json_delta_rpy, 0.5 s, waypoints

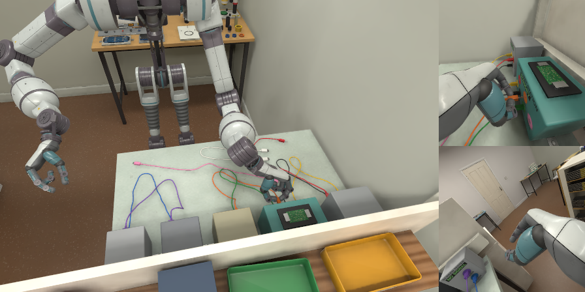R 607 -394 161, 74 51 -44, 57 -82 1, 12, tips 22 35 153, 23 80 155, 8 55 93. L 775 380 79, 52 5 -85, 11 -99 1, 0, tips 23 -43 133, 27 -70 136, 9 -56 77. Base. Camera 1180 28 943, -63 17 -76, 21 98 4

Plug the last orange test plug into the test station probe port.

{"right": {"position": {"x": 0.2, "y": -0.2, "z": -0.5}, "thumb": {"thumb_x": -0.1, "thumb_y": -0.7, "thumb_z": 0.7}, "index": {"index_x": -0.1, "index_y": 0.5, "index_z": 0.1}, "middle": {"middle_x": 0.0, "middle_y": 0.1, "middle_z": 0.1}}, "left": {"position": {"x": 10.1, "y": -0.8, "z": 0.7}, "rotation": {"roll": 0.2, "pitch": -0.6, "yaw": 1.7}, "thumb": {"thumb_x": 2.8, "thumb_y": -9.6, "thumb_z": -4.1}, "index": {"index_x": 1.9, "index_y": 10.8, "index_z": -5.9}, "middle": {"middle_x": 0.0, "middle_y": -0.2, "middle_z": -0.3}}, "base": {"forward": 0.1, "left": 0.0, "turn_left": 0.0}}
